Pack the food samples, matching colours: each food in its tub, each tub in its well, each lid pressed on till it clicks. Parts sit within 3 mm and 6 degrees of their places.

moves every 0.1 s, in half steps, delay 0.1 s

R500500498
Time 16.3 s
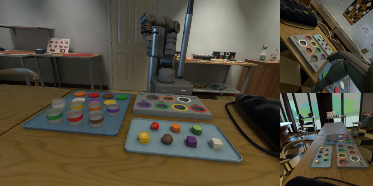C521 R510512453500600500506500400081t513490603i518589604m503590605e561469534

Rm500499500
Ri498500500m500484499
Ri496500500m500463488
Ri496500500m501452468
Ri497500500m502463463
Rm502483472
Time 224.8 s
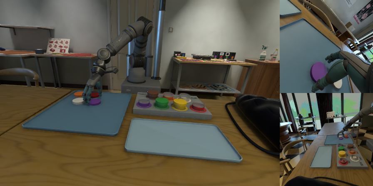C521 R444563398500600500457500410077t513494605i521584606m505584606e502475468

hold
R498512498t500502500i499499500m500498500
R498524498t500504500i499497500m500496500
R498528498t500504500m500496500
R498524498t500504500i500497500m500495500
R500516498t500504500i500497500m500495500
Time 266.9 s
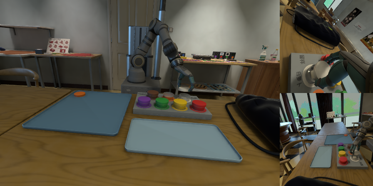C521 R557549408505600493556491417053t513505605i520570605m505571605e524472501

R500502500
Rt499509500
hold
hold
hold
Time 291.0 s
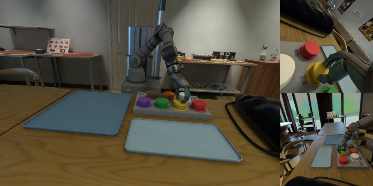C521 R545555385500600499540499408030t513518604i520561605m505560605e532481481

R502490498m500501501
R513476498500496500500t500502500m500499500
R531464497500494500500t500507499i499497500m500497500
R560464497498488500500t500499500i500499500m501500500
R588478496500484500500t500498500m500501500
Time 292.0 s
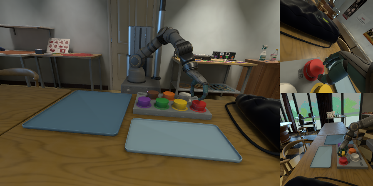C521 R563550383499600500550500414030t513518604i520560605m505561605e537486480

R508530499
R502534500
R500532502
R496528501
R496524501
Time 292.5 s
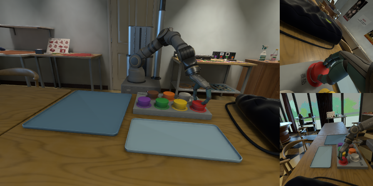C521 R566555383501600500552499415030t513518604i520560605m505560605e538488479

R498508500t500501501
R498490502t500502500
R493474515500498502500t500506500i500497500m500497500
R485462536t501508499
R473462572498496500500t500498500i500501500m500500501
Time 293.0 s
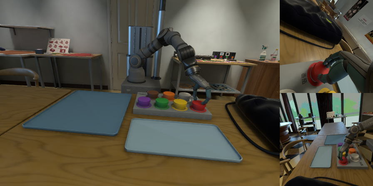C521 R566554384500600500552500415028t513520604i520560605m505560605e538488479

R462476601500494500500m500502500
R457492612m500502500
R459504604502494500500
R470514578
R479522551502496500500
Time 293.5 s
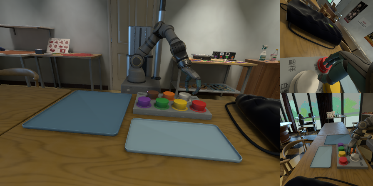C521 R561549401500600499555499416030t513518604i520561605m505561605e530476494

R487530528
R492532513
R495534505
R496534501
hold
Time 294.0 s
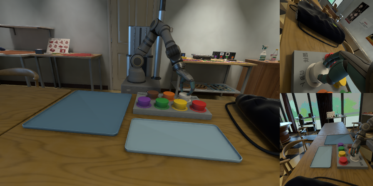C521 R558555407500600499556499417030t513518604i520561605m505560605e525473496

R498522502
R500508500t500504500i500498500m500498500
R500490500t500508500i500496500m500497500
R500480500
R500472500m500497499
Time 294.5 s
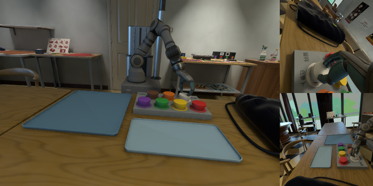C521 R558555408500600500556500417029t513519604i520561605m505560605e526473496

Rt500495501i500502501m500502501e491494504
R498484498m500503501
hold
Ri500501500
hold
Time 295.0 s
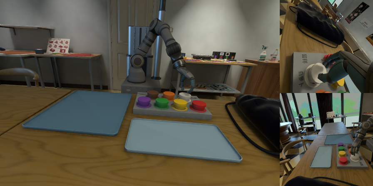C521 R558551408500600500556500417028t513519605i520560606m505560605e524472497

hold
R489484494500502500500t500496500i500504500m500504500
R478470488500506500500t500490500i500509500m500509500
R452454473500512500500t500485500i500514500m500514500
R428446459500520500500t500483500i500516500m500516500
R404438444500526500500
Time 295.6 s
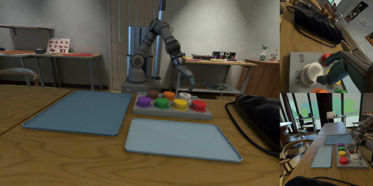C521 R555548406500600500554500416045t513511605i520569606m505569606e524472498

R392434436500530500500
R384432434500532500500
R384434434500532500500e497504469
R395440440500530500500e498504467
R410450449500526500500e498504467
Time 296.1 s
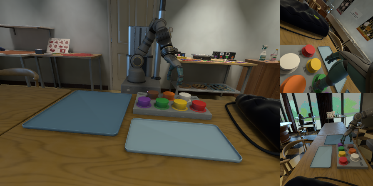C521 R536535395500600500537500407069t513498605i520580606m505580606e523472495

R432462461500520500500
R450474473500514500500
R471484483
hold
hold
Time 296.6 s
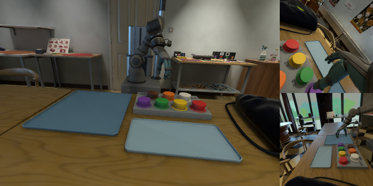C521 R522528388500600500524500403069t512498605i520580606m505580606e523473489

hold
hold
hold
hold
hold
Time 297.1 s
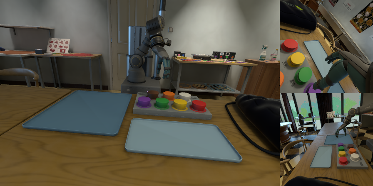C521 R522527387500600500524500403069t513498605i520580606m505580606e523473489

hold
hold
hold
hold
hold
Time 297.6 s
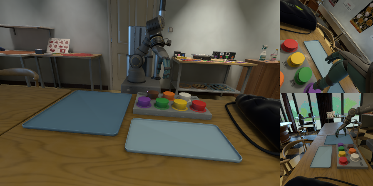C521 R522527387500600500524500403069t513498605i520580606m505580606e523473489

done
